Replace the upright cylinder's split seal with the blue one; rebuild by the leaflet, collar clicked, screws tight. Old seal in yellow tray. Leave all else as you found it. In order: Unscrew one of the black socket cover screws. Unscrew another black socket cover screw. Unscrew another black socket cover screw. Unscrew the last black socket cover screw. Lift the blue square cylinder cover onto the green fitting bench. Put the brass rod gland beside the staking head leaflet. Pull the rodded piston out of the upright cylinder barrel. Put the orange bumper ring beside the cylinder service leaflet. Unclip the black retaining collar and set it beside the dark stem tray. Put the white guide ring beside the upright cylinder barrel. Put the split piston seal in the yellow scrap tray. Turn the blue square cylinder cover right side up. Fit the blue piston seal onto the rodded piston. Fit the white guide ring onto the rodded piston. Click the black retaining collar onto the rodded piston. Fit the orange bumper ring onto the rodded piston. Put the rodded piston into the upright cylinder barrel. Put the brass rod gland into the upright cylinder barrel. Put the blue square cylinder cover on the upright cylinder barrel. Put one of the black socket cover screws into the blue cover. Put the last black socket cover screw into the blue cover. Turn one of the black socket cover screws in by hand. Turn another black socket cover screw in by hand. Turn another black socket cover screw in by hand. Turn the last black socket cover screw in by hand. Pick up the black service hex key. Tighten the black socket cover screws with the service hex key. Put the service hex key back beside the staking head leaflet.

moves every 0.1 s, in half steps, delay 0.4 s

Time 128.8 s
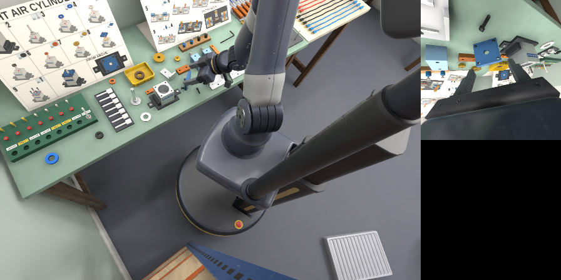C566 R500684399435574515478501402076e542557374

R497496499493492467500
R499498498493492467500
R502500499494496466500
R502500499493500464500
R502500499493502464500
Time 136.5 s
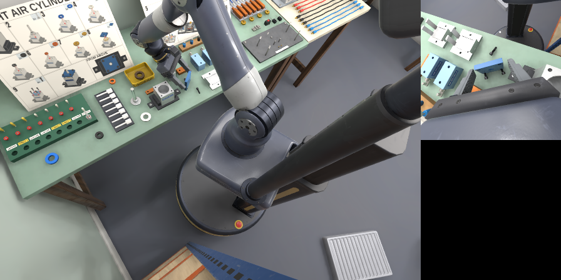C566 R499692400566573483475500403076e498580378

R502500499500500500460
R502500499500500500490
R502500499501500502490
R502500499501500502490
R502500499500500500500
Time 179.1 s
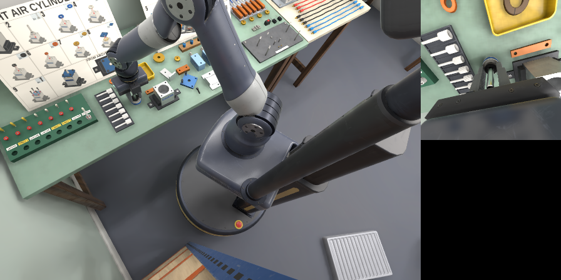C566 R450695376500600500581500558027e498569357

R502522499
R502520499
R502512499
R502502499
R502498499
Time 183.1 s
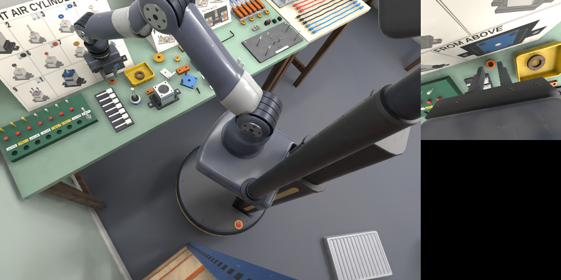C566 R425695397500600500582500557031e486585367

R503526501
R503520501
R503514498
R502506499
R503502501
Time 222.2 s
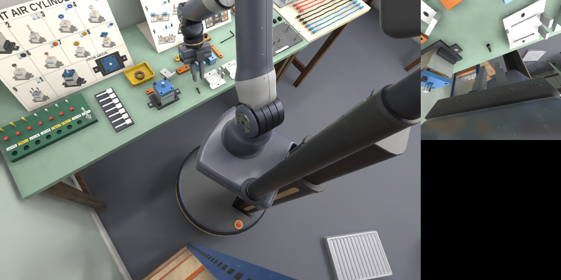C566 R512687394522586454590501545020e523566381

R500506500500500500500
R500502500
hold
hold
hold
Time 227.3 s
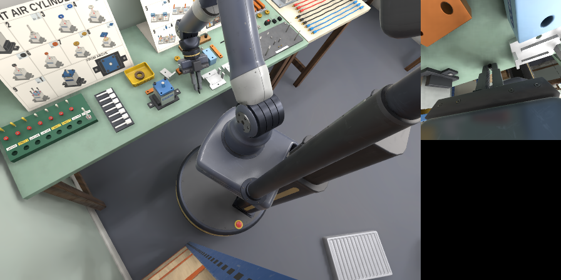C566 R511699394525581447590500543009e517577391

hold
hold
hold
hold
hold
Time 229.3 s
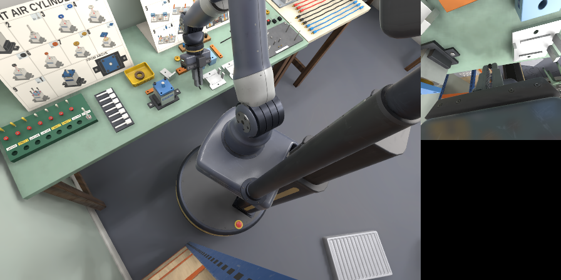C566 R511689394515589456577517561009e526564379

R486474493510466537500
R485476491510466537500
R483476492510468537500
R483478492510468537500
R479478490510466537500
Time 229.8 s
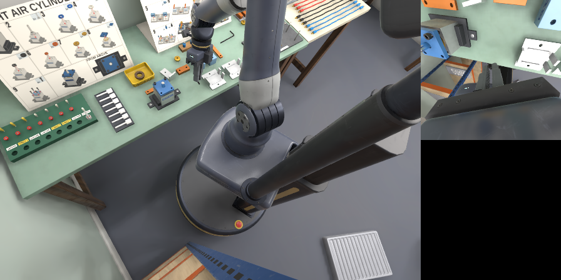C566 R508681392495594466546532583009e534556368

R476478489510468537500
R475478487509468539500
R472480487509466539500
R469482485510466537500
R466484481510466537500
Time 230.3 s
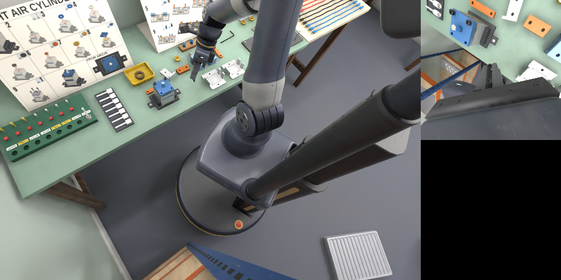C566 R503675390473591470506533594009e540553362

R466488481510468537500
R466494481510468537500
R464506478508470535500
R466516477509472532500
R475518483507480522500
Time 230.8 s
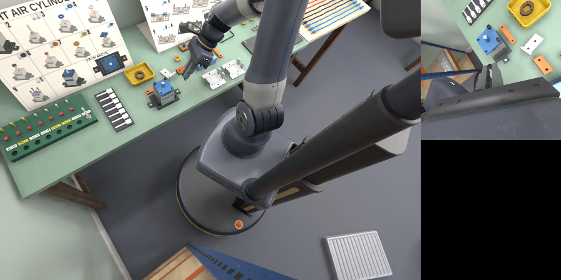C566 R495670386452580465467520592009e540553362

R485516488503490512500
R494510494502496506500
R498504497500498504500
R499500498501498502500
hold
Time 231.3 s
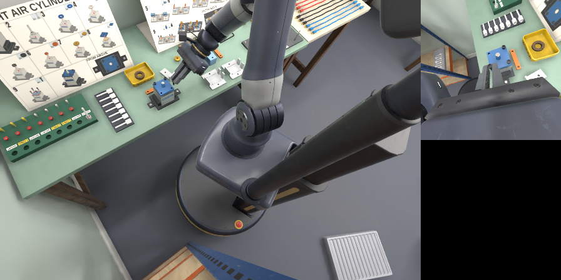C566 R486673381441569458443502582009e536557371

hold
hold
hold
hold
hold
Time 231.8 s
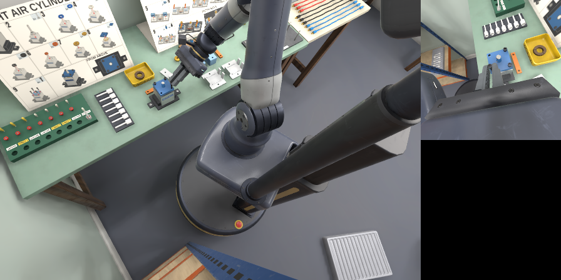C566 R486674380440568457442500581009e535558372

hold
hold
hold
hold
hold
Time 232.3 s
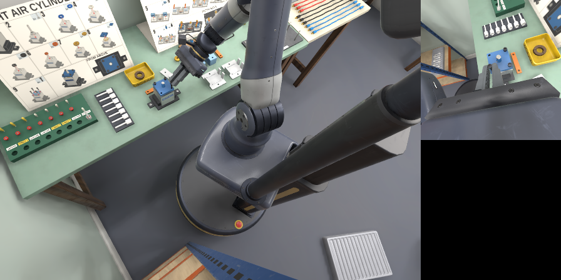C566 R486674380440568457442500581009e535558372

hold
R500502500
R499504498
R499504498
R500504500
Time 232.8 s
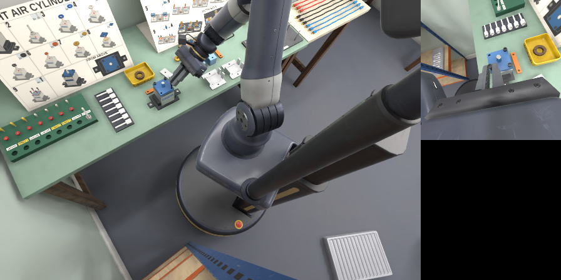C566 R486674380440568457442500581009e535558372

R500504500
R500504500
R502504499
R502504499
R500504500
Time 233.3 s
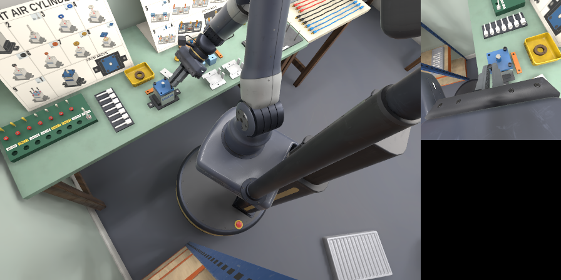C566 R485675380440568457442500581009e535558373

R500504500
R500506500
R502508499
R502508499
R500508500
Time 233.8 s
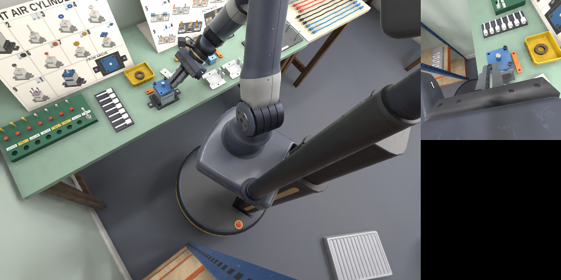C566 R485676380440568457442500581009e534559374

hold
hold
hold
hold
hold
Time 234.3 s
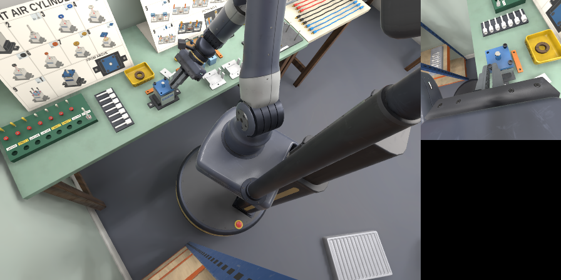C566 R485678380440568457442500581009e533560376

hold
hold
hold
hold
hold
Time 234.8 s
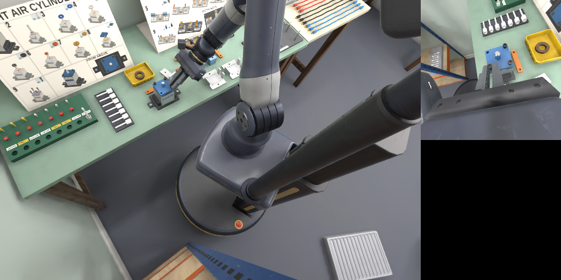C566 R485678380440568457442500581009e533560376

hold
hold
hold
hold
hold
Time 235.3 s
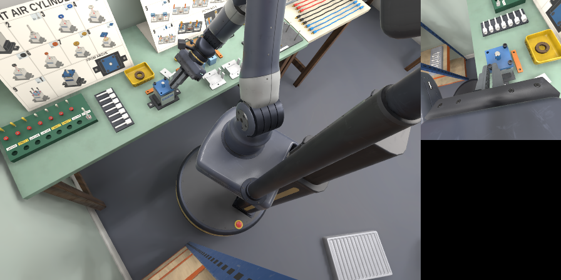C566 R485678380440568457442500581009e533560376

hold
hold
hold
hold
hold
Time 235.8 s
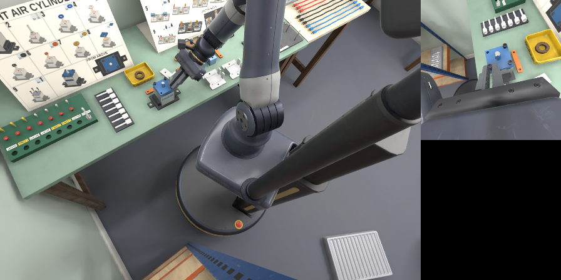C566 R485678380440568457442500581009e533560376

hold
hold
hold
hold
hold
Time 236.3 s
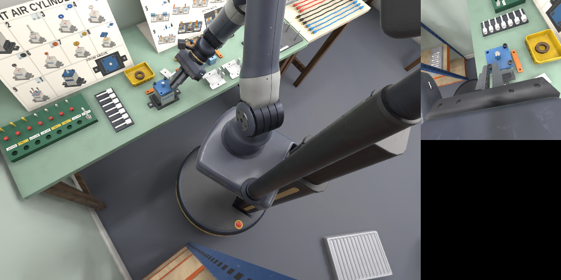C566 R485678380440568457442500581009e533560376

hold
hold
hold
hold
hold
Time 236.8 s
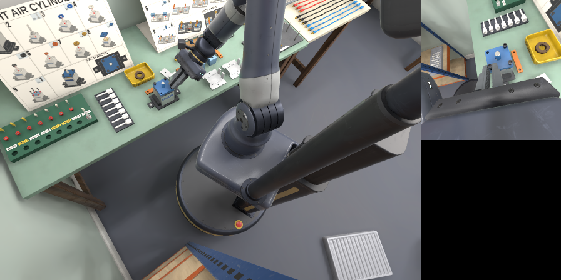C566 R485678380440568457442500581009e533560376

hold
hold
hold
hold
hold
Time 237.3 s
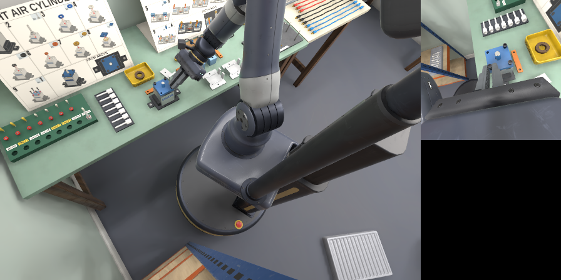C566 R485678380440568457442500581009e533560376

hold
hold
hold
hold
hold
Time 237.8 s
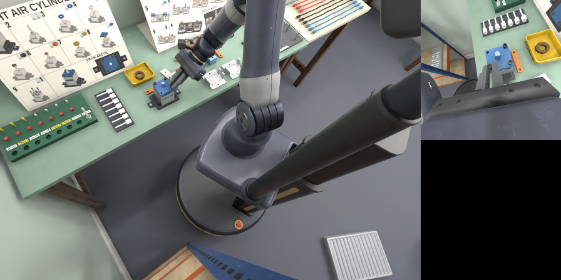C566 R485678380440568457442500581009e533560376

hold
R502500499500500500511
hold
hold
R500498500
hold
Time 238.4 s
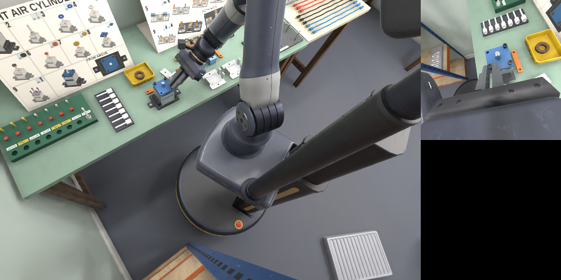C566 R485678380440568457442500581012e533560376

hold
R503498501
R508490505
R517478511499502498500
R532468513501506490500
R544466509500514478500
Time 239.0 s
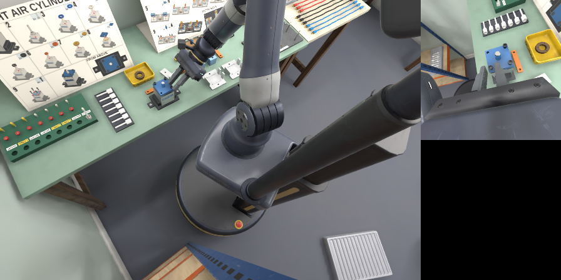C566 R485678380440568457442500581020e534560376

R543474503500522467500
R535484499499528458500
R527490497498530453500
R523492495500532452500
R520496494500532452500
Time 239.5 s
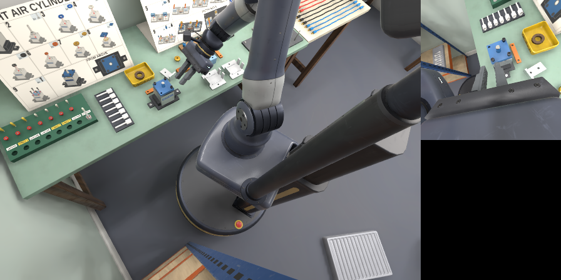C566 R494671383447576463451508587020e540554364

R519496492500532452500
R519498492500532452500
R520498490500532452500
R520500490497532452500
R518500488497532452500
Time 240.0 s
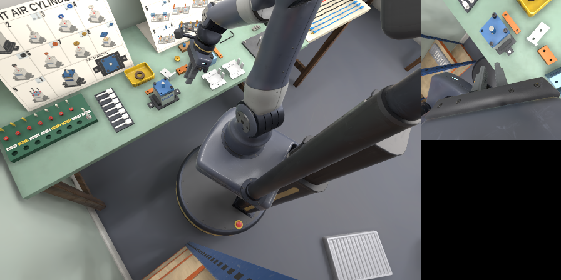C566 R500669381476594474485523596020e542550349

R518502488500532452500
R517502486500532452500
R516504485498532453500
R514504484498530453500
R511506483501528457500
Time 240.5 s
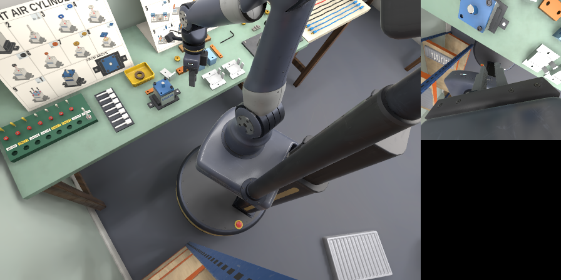C566 R505669378512596476524521595020e537550350

R507506486499526462500
R505504490499518472500
R503504493499510484500
R502502496500506493500
hold
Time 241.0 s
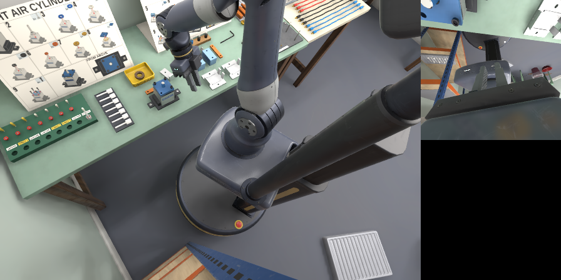C566 R508670374543585468554504584020e524555358

R503498501
hold
hold
R500500500
hold
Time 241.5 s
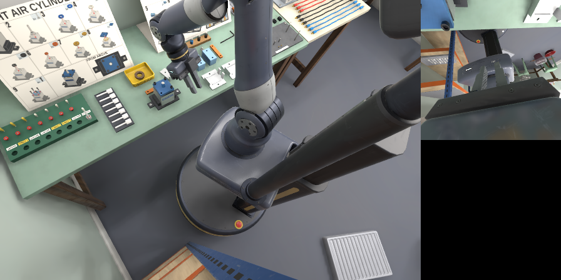C566 R509671373548581465559500581020e521557360

hold
hold
hold
hold
hold
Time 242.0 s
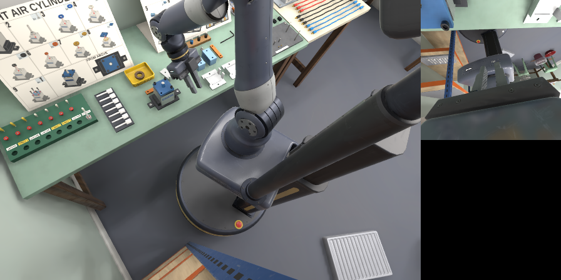C566 R509671373547581466559500581020e521557360

hold
hold
hold
hold
hold
hold
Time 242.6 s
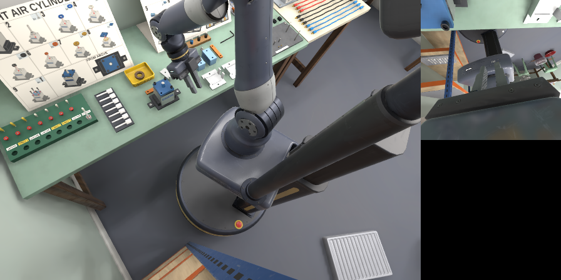C566 R509671373547581466559500581020e521557360

hold
hold
hold
hold
hold
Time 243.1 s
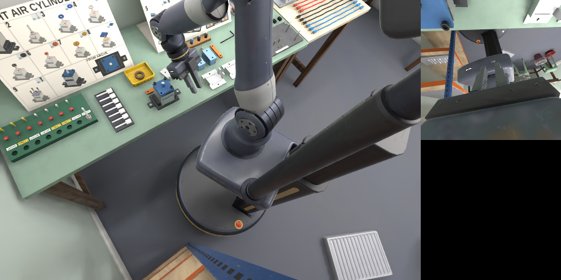C566 R509671373547581466559500581020e521557360

hold
hold
hold
hold
B499500500
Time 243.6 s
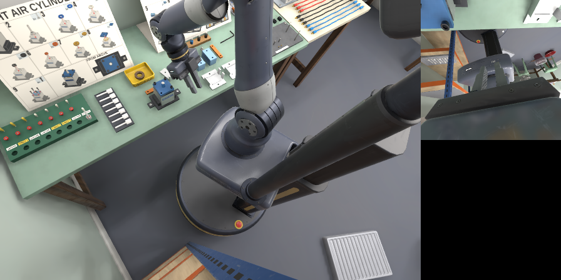C566 R509671373547581466559500581020e521557360

B493500500
B481500500
B468500500
B457500500
B449500500
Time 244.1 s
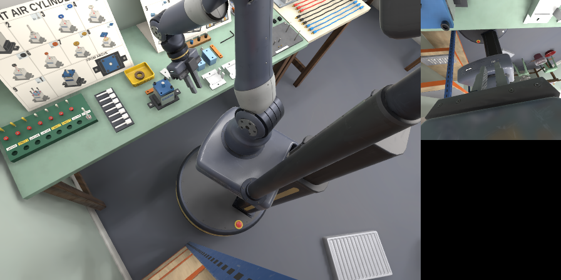C566 R509671373547581465559500581020e522557359

B442500501
B437500501
B435500500
B437500500
B441500500
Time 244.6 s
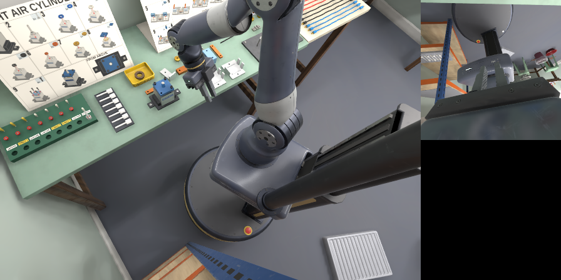C566 R527671362547581466559500581020e542557347

B447500500
B456500500
B467500501
B479500501
hold
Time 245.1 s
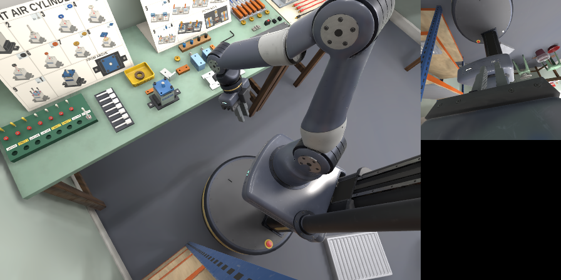C566 R555671344547581466559500581020e570557329

hold
hold
hold
hold
hold
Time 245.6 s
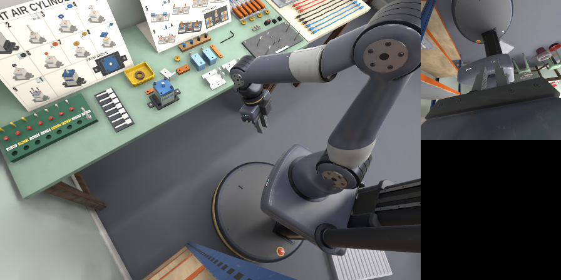C566 R566671338547581466558500581020e578557324

R500502500
R500512500e500512500
R502524499e502526499
R503534501e502536499
R503544501e497542502
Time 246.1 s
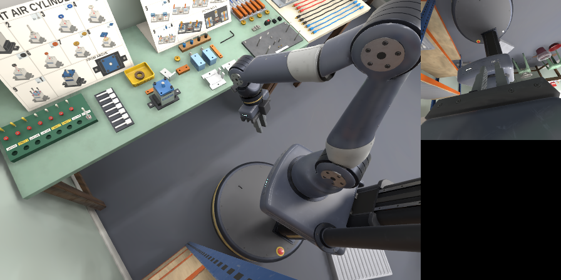C566 R566671338547581466558500581020e578557324

R500552500e494546506
R500548500e495544503
R500544500e498542501
R502542499e500542500
R502540499e502540499
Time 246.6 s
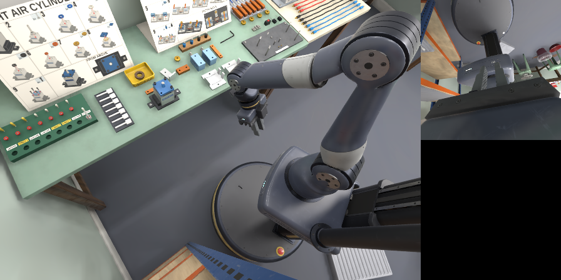C566 R566680338548581466558500581020e577567325

R501536502e502540499
R501538502e502540499
R502540499e502542499
R502542499e500542500
R500542500e500542500
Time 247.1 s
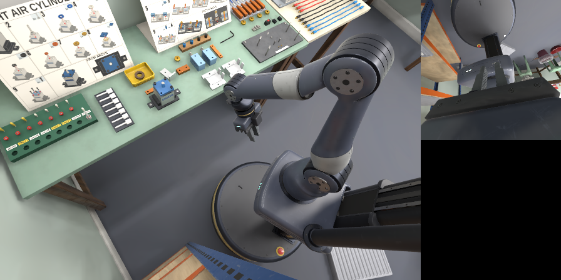C566 R566692338548581466558500581020e577578325

R500540500e500542500
R500540500e502542499
R503542501e500542500
R503538501e502540499
R500528500e506536494
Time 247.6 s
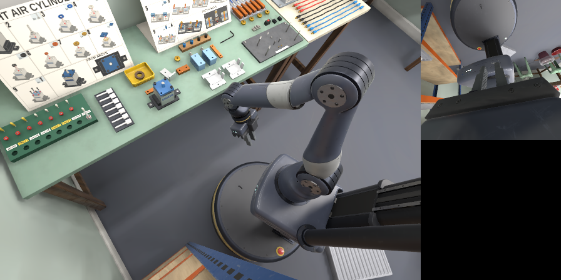C566 R566704338548581466558500581020e577590325

R500516500e507524493
hold
hold
hold
hold
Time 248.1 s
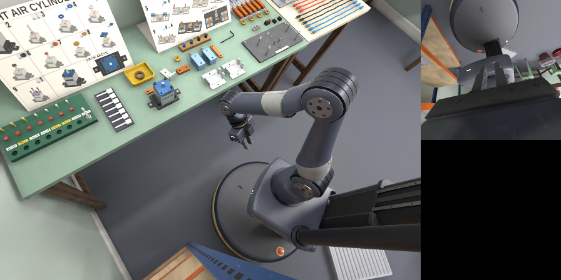C566 R566713338548581466558500581020e578599324

hold
hold
hold
hold
hold
